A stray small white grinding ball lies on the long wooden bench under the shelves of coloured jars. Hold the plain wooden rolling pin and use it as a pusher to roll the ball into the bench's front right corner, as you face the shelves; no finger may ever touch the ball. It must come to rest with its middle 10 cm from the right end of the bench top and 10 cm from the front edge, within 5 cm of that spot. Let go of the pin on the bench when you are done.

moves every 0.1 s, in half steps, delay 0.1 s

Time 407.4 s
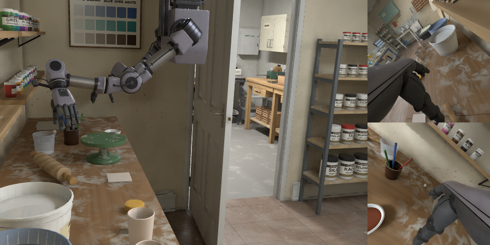C513 R382599822500600500404500473096t515488623i526605624m505606625r484606622l460602603e466517873 L389584597499600499444500583096t515512623i526395624m505394625r484394622l460398603e446548658

hold
R492496503504500504500t500503501i500497501m500496500r500496500l501497501 L512500485498500504500
R477488509507500513500t500507501i499493501m500493500r501493500l501495503 L530498463497498510500
R464484514512500521500t500505501i499493501m500495500r500495500l501494503 L553492440494496515500
R452478519517500526500t500504500i500496500m500495500r500495500 L564484429490498521500
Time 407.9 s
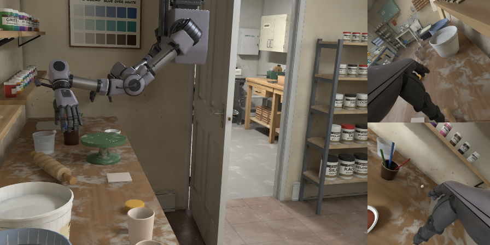C513 R379598823494600503404495472092t515493624i525599626m505601625r484601622l461598605e468520872 L393584592494600498443499582096t515512623i526395624m505394625r484394622l460398603e449551656

R448476514519502528500t500502500i500501500m500499500r500496500l500499500 L575474426485502523500
R446474514523504529500t500513502i500495501m500497500l500499501 L578460432483508522500
R445472508523508527500t500502500i500499500r500499500l500501500 L574446448479514522500
R444470500525508525500t500506501i500498500r500499500l500499501 L571434462478518520500
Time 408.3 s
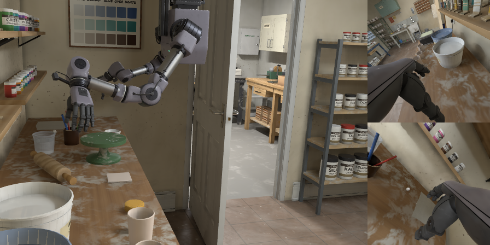C513 R367592827475595518406480473081t515501625i525596626m505598625r485596622l462595606e473538865 L408577577477597487446498584096t515512623i526395624m505394625r484394622l460398603e467560645

R441466489528510523500t500516500i500493501m500495500 L558428482480524518500
R441464473528512521500t500497499i500501499m500499500 L544430501482526514500
R441458453526512515500t500503500i500498500m500497500 L531442514485524508500
R441452435527512511500t500489499i500504499m500502500 L520456518489520505500
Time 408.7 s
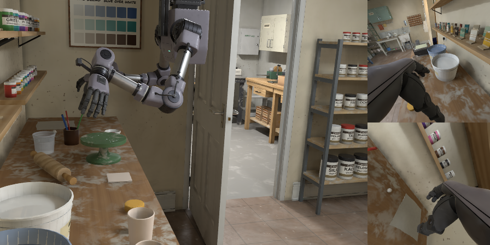C513 R354585825463585537408471475073t515506625i525593626m505595625r485596622l462594607e471561843 L419562574463590479461506592096t515512623i526395624m505394625r484394622l460398603e491562634

R448446422524510505500t500493499 L509474513494514503500
R457444415518506500500 L503490506
R465442416514502498500
R471440416512500497500
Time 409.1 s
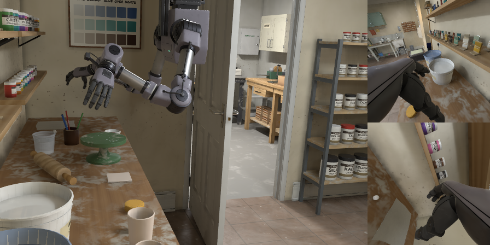C513 R344573809464578551407472476082t515498624i525596626m505596625r485596622l462594607e457575808 L421557576460589478469509595096t515512623i526395624m505394625r484394622l460398603e499561630

R479442419511498495500
R483440422509498495500
R489450436507498495500
R493462453504496496500
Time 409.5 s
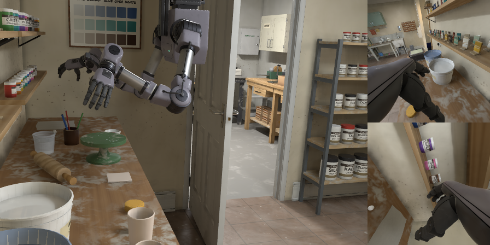C513 R339560792466575556406477473083t515498624i525596626m505596625r485596622l462594607e445573781 L421557576460589478469509595096t515512623i526395624m505394625r484394622l460398603e499561630

R497476472
R497490488
hold
hold
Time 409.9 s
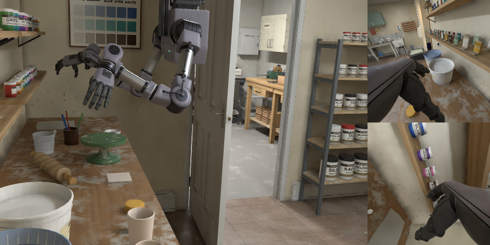C513 R339556787466575557407479471083t515498624i525596626m505596625r485596622l462594607e442570772 L421557576460589478469509595096t515512623i526395624m505394625r484394622l460398603e499561630

R500500500
B500503502
R500500500500500498500 B499510507
B497521514
B495532520
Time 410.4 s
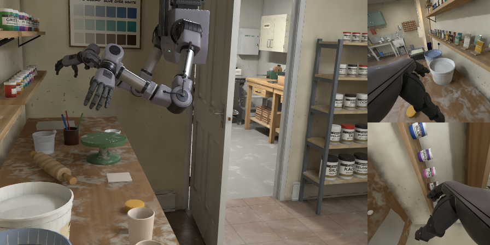C513 R339556785465575557407479471083t515498624i525596626m505596625r485596622l462594607e442570770 L422558574460589478468509594096t515512623i526395624m505394625r484394622l460398603e501561629

B493541527
B492549533
B491557537
B490561540
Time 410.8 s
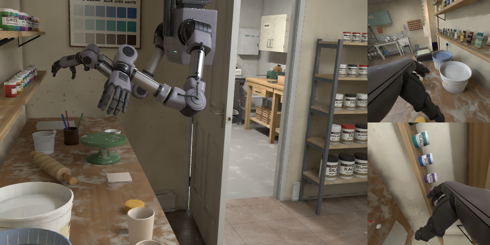C513 R343556757462575554409480464083t515498624i525596626m505596625r485596622l462594607e447570751 L442558554461589475461509592096t515512623i526395624m505394625r484394622l460398603e516561614

L500500500 B489564542
B489567544
B489569545
B489566544
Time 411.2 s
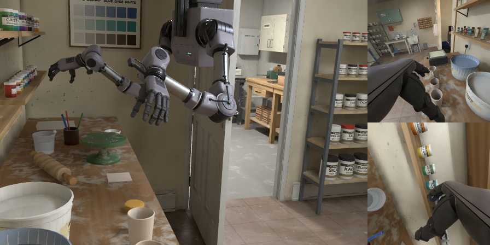C513 R354556712455575549414480453083t515498624i525596626m505596625r485596622l462594607e458570719 L478558523465589470450509586096t515512623i526395624m505394625r484394622l460398603e544561592

B489563542
B490560540
B491552535
B493546530
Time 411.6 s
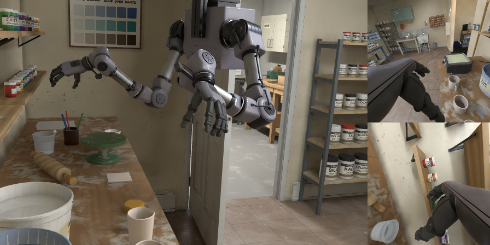C513 R372557669450575543421480442083t515498624i525596626m505596625r485596622l462594607e474570689 L519557496469589466439509579096t515512623i526395624m505394625r484394622l460398603e575561573

B494537525
B496528518
B498518512
hold
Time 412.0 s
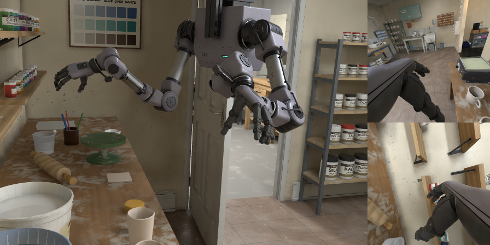C513 R385556644446575539426480436083t515498624i525596626m505596625r485596622l462594607e485570671 L544557484471589464434509574096t515512623i526395624m505394625r484394622l460398603e595561564

hold
hold
hold
hold
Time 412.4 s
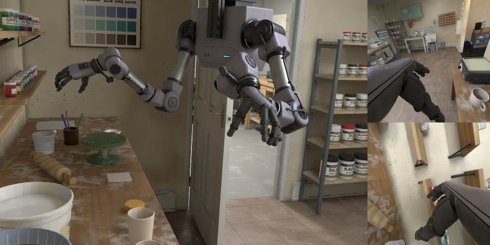C513 R386556642446575538426480436083t515498624i525596626m505596625r485596622l462594607e486570670 L547558483472589464433509574096t515512623i526395624m505394625r484394622l460398603e597561564

hold
hold
R500506500 L500506500
R500516500e500516500 L500516500e500516500
R500528500e498530498 L500528500e500530498
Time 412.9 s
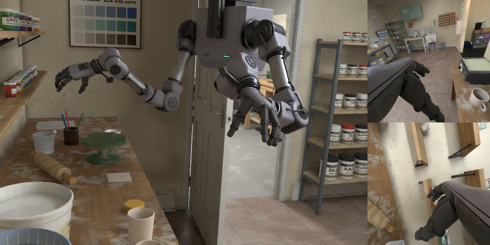C513 R386557641446575538426480436083t515498624i525596626m505596625r485596622l462594607e486570670 L547558482472589464433509574096t515512623i526395624m505394625r484394622l460398603e597561564

R500538500e498540498 L500538500e500540498
R500546500e502542502 L500546500e502542502
R500552500e506544505 L500552500e501544506
R500548500e504542502 L500548500e502542504
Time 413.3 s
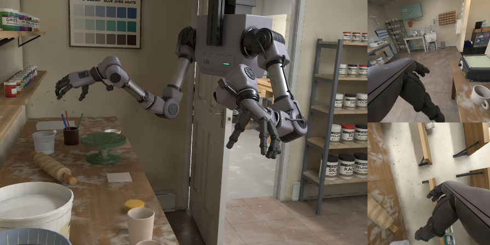C513 R386566641446575538426480436083t515498624i525596626m505596625r485596622l462594607e486578670 L547567482472589464433509574096t515512623i526395624m505394625r484394622l460398603e597569564

R500544500e502542502 L500544500e502542502
R500536500e498540500 L500536500e500538498
R500538500e498542500 L500538500e500542498
R500540500e498542500 L500540500e500542500
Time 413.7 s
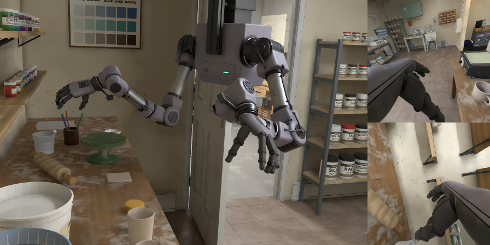C513 R386575641446575538426480436083t515498624i525596626m505596625r485596622l462594607e487587670 L547577482472589464433509574096t515512623i526395624m505394625r484394622l460398603e597578564

R500544500e500542500 L500544500e500542500
R500540500e500542500 L500542500e500542500
R500538500e500540500 L500540500e500540500
R500540500e500540500 L500540500e500540500
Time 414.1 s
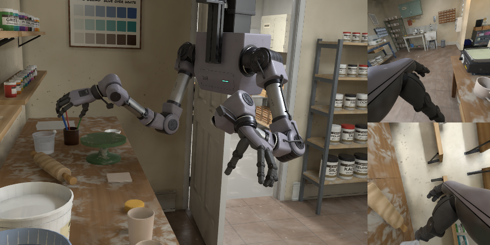C513 R386584641446575538426480436083t515498624i525596626m505596625r485596622l462594607e487596670 L547586482472589464433509574096t515512623i526395624m505394625r484394622l460398603e597587564

R500544500e500542500 L500542500e500542500
R500542500e500542500 L500540500e500542498
R500540500e500542500 L500540500e500542498
R500540500e500542500 L500542500e500542500
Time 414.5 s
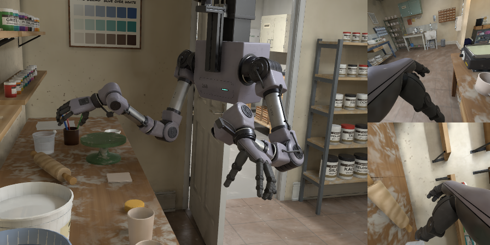C513 R386593641446575538426480436083t515498624i525596626m505596625r485596622l462594607e487605670 L547594482472589464433509574096t515512623i526395624m505394625r484394622l460398603e597596564

R500540500e500542500 L500540500e500542500
R500540500e500540500 L500540500e500540498
R500534500e498540498 L500534500e498538496
R500524500e494532495 L500524500e499532494
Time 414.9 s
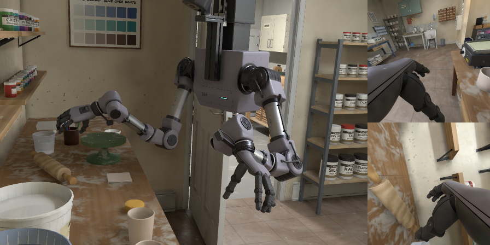C513 R386602641446575538426480436083t515498624i525596626m505596625r485596622l462594607e487614670 L547603482472589464433509574096t515512623i526395624m505394625r484394622l460398603e597605564

R500514500e496520496 L500512500e498520496
hold
hold
hold
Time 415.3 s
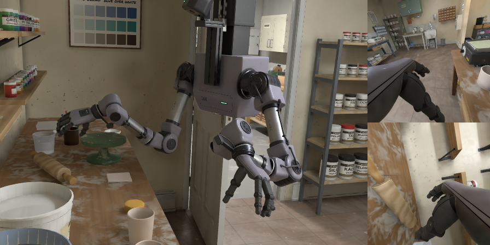C513 R386604641446575538426480436083t515498624i525596626m505596625r485596622l462594607e486618670 L547605482472589463433509574096t515512623i526395624m505394625r484394622l460398603e597609563

R500502500
hold
R490512499
R474528497
R456546495
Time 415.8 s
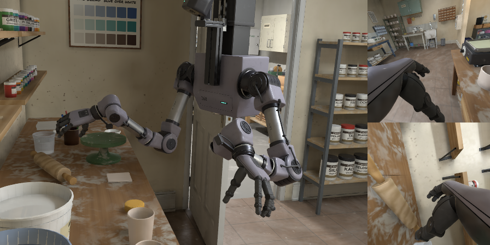C513 R385606641446575538426480436083t515498624i525596626m505596625r485596622l462594607e486618670 L547605482472589464433509574096t515512623i526395624m505394625r484394622l460398603e597609563

R443562492
R437570491
R435576491
R446578494
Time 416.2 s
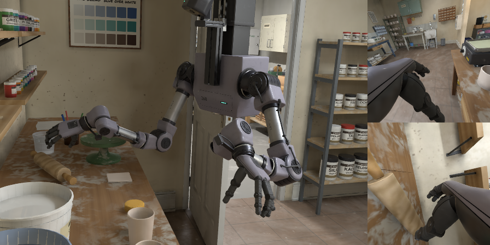C513 R372619640446575539426480436083t515498624i525596626m505596625r485596622l462594607e480618675 L547605482472589464433509574096t515512623i526395624m505394625r484394622l460398603e597609563

R466580498
R484574500
R489564505
R491550505
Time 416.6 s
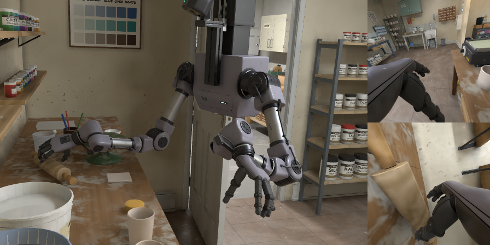C513 R366635639446575539426480436083t515498624i525596626m505596625r485596622l462594607e476617677 L547605482472589464433509574096t515512623i526395624m505394625r484394622l460398603e597609563

R493538505500498500500
R498522502
hold
R500502500
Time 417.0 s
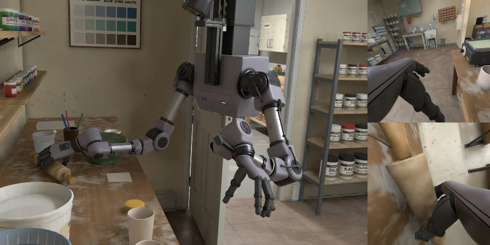C513 R365642640446575538426480435083t515498624i525596626m505596625r485596622l462594607e476617679 L547605482472589464433509574096t515512623i526395624m505394625r484394622l460398603e597609563

hold
hold
hold
R498498500
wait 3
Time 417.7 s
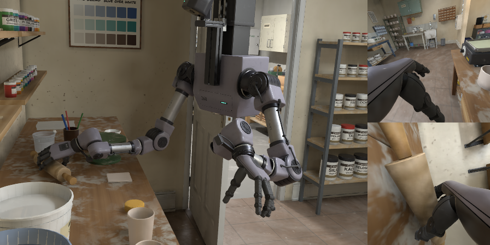C513 R364642640446575538427480435083t515498624i525596626m505596625r485596622l462594607e476617679 L547605482472589464433509574096t515512623i526395624m505394625r484394622l460398603e597609563

Rt500503500i500498500m500498500r500498500
Rt500506500i500495500m500495500r500495500l501497501
Rm500495500
Rt500505500i500495500m500495500r500495500
Rt500505500i500495500m500495500r500495500l501497501
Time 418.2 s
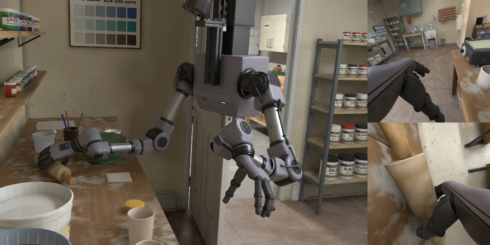C513 R364642640446575538427480435073t515503624i525591626m505591625r485591622l463591608e476617679 L547605482472589464433509574096t515512623i526395624m505394625r484394622l460398603e597609563

Rt500505500i500495500m500495500r500495500l501494501
Rt500505500i500495500m500495500r500495500l502491501
Rt500505500i500495500m500495500r500495500
Rt500505500i500495500m500495500r500495500l501494500
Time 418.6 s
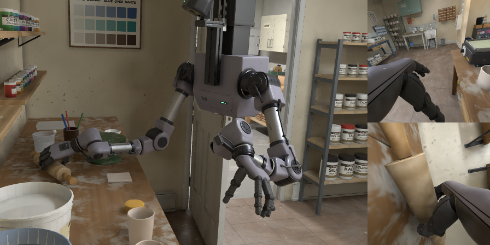C513 R364642640446575538427480435060t515509624i524585625m505585625r486585622l464583609e476617679 L547605482472589464433509574096t515512623i526395624m505394625r484394622l460398603e597609563

Rt500504500i500495500m500499500r500495500l501495500
Rt500507500m500498500r500496500l501497500
R500500502t501523497i499489499m500494499
Rt503537491i499482497m500489498
Rt503539489i498480496m500488497r500494499
R498494500t504540489i498477496m500485497l500499500
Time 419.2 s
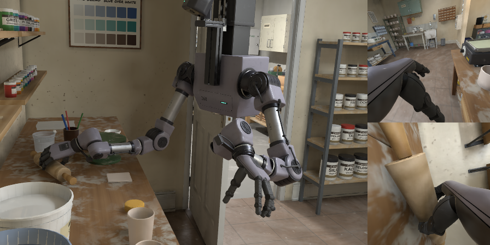C513 R365642640446575538426480435054t515513624i524582625m505583625r486580622l465578609e476617679 L547605482472589464433509574096t515512623i526395624m505394625r484394622l460398603e597609563

R498476500l500498500
R498450500
R498418500t502540488m500487498 L498500500
R500396500
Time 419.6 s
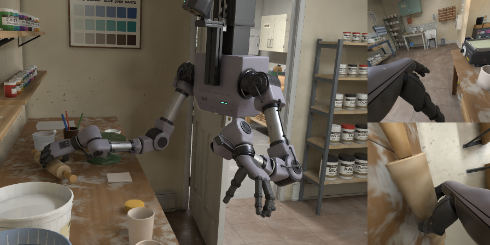C513 R365638640446575538426480435053t516513625i524581625m505582625r486578621l466576609e475617679 L547605482472589464433509574096t515512623i526395624m505394625r484394622l460398603e597609563

R505388507500498500500
R512388515502494500500
R521394531502492498500
R530400542504490498500
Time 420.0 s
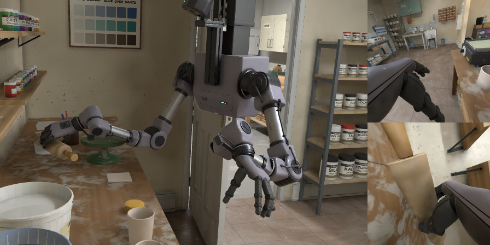C513 R366616642445575537428480434053t516513625i524581625m505583625r486578621l466576609e472615678 L547605482472589464433509574096t515512623i526395624m505394625r484394622l460398603e597609563

R538410553504486498500
R545420563504484498500
R547430568506482497500
R545438565506482497500
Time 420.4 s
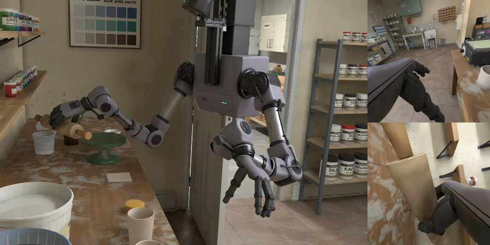C513 R374597653442575533435482426053t516514625i524581625m505583626r486578621l466576609e468615687 L547605482472589464433509574096t515512623i526395624m505394625r484394622l460398603e597609563

R538448555504486496500
R526464537502492498500
R512480519500496498500
R503492506
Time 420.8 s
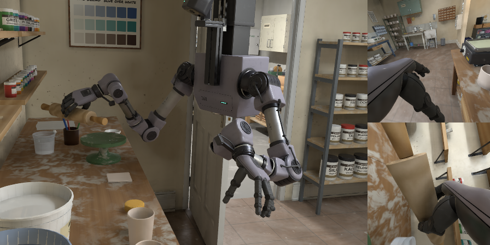C513 R382586664440574530443486419053t516513625i524581625m505583626r486578621l466576609e462613704 L547606482472589464433509574096t515512623i526395624m505394625r484394622l460398603e597609563

hold
hold
B500499499
B501495497
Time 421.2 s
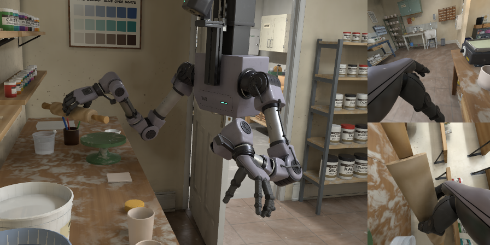C513 R383586664440575529443486419053t516514625i524581625m505583626r486578621l466576609e462612706 L547605482472589464433509574096t515512623i526395624m505394625r484394622l460398603e597609563

B501487492
B502479487
B503470481
B504462475
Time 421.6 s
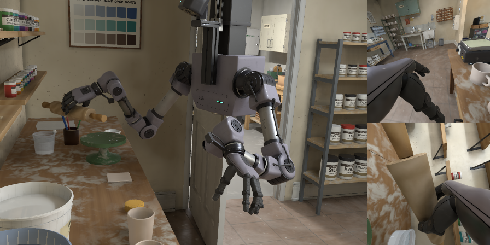C513 R378586674441575531441486421053t516514625i524581625m505583626r486578621l466576609e459612711 L538605487471589464435509575096t515512623i526395624m505394625r484394622l460398603e591609566

B504456471
B505449467
B505443464
B505438460
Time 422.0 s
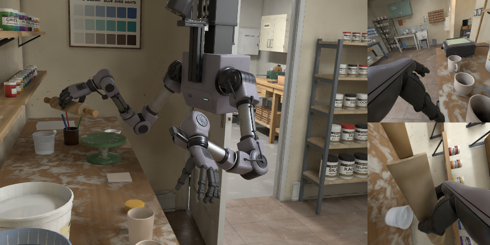C513 R366586704444575536434486426053t516514625i524581625m505583626r486578621l466576609e450612733 L508605503468589467442509581096t515512623i526395624m505394625r484394622l460398603e570609576

R498496502502500500500t501540488m500486497 B505435458
B505432456
B505429454
B505430454
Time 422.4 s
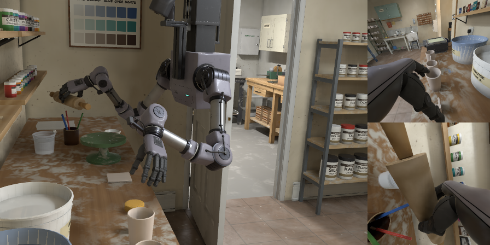C513 R353586748449574543425487435053t515514625i524581625m505583625r486579621l466576609e441612765 L468605532464589472453509588096t515512623i526395624m505394625r484394622l460398603e539609596

B506428453
B506430455
B505432456
B505435458
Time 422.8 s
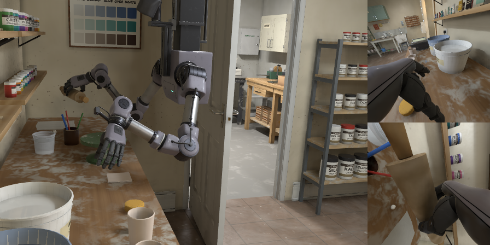C513 R345586798455575550417487446053t515514625i524581625m505583625r486579621l466576609e435612802 L429605567460589477465509593096t515512623i526395624m505394625r484394622l460398603e509609621

B505439461
B505445464
B504451468
B504456471
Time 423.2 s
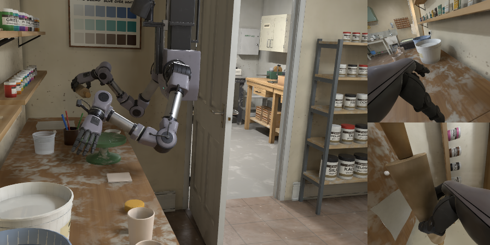C513 R344586840462575554411487456053t515514625i524581625m505583625r486579621l466576609e434612835 L402605601458589481476509597096t515512623i526395624m505394625r484394622l460398603e486609646

B503464477
B503472481
B502479486
B502488492
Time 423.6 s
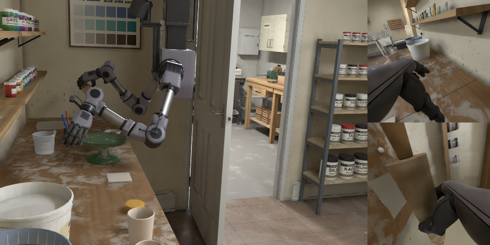C513 R346586864465575557409487462053t515514625i524581625m505583625r486579621l466576609e435612855 L388606622457589484483509598096t515512623i526395624m505394625r484394622l460398603e474609663

hold
hold
hold
hold
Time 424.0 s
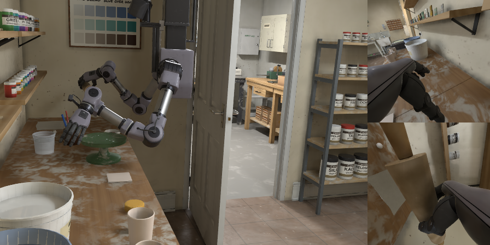C513 R347586866466575557408487463053t515514625i524581625m505583625r486579621l466576609e436612858 L386605624457589484484509598096t515512623i526395624m505394625r484394622l460398603e471609666

hold
hold
hold
R489506487500496500500
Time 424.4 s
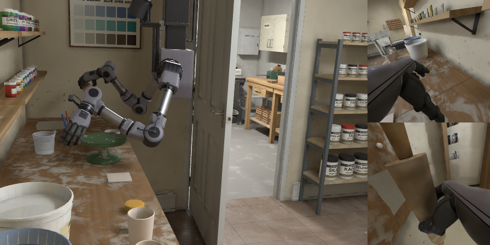C513 R347586867466575557408487463053t515514625i524581625m505583625r486579621l466576609e436612858 L386605624457589485484509598096t515512623i526395624m505394625r484394622l460398603e472609665

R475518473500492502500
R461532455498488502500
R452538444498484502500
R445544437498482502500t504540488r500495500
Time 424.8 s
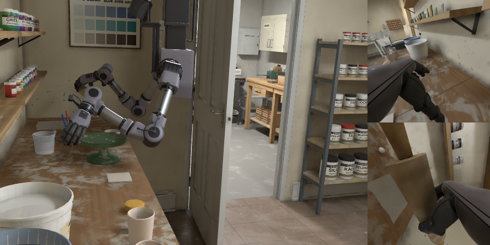C513 R340591860462575554411486457053t515514625i524581625m505583625r486579621l466576609e434614851 L386605624457589485484509598096t515512623i526395624m505394625r484394622l460398603e471609666

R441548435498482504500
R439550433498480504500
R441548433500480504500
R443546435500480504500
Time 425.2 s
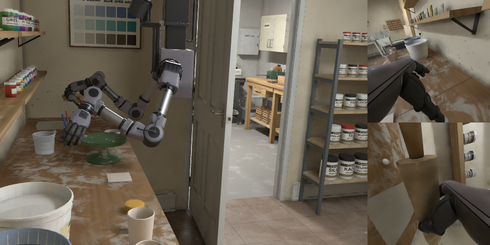C513 R327602846454575547418484445053t516514624i524581626m505583625r487577622l466576609e432616836 L386605624457589484484509598096t515512623i526395624m505394625r484394622l460398603e471609666

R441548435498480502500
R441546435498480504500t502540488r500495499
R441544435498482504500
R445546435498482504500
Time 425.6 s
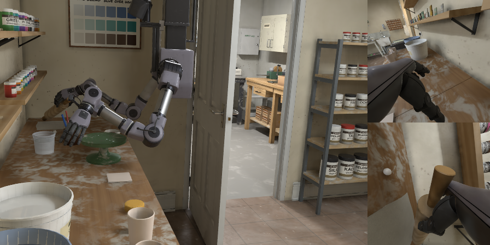C513 R315612832446574540427482435052t516514625i524580626m505583625r487575621l466576609e429615826 L386606625457589485484509598096t515512623i526395624m505394625r484394622l460398603e471609666

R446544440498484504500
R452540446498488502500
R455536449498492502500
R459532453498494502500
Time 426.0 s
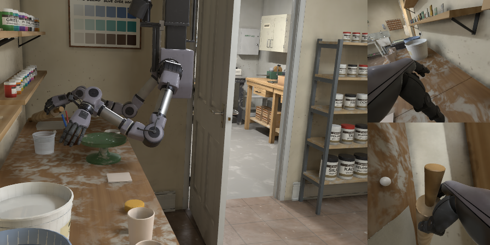C513 R303622820442574534433481428052t516514625i524580626m505582625r487575621l466576609e424611819 L386606625457589485484509598096t515512623i526395624m505394625r484394622l460398603e471609666

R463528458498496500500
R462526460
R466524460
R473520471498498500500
